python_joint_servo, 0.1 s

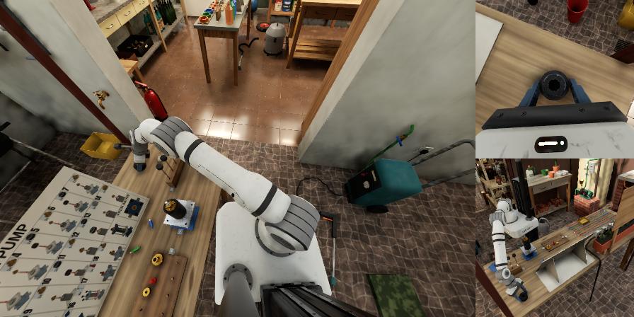R joints -54 73 57 35 39 102, 446 665 23, -13 43 -89, 96 29 0, 59. Torso joints 532. Base. Camera -8 147 788, 52 -3 -85, -5 -100 0
arm.servo_j([-0.940, 1.267, 0.986, 0.608, 0.685, 1.783])
arm.gripper.move(0.059)
torso.move(0.532)
base.move(0.000, 0.000, 0.000)

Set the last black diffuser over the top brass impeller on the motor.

arm.servo_j([-0.940, 1.266, 0.986, 0.608, 0.686, 1.784])
arm.gripper.move(0.051)
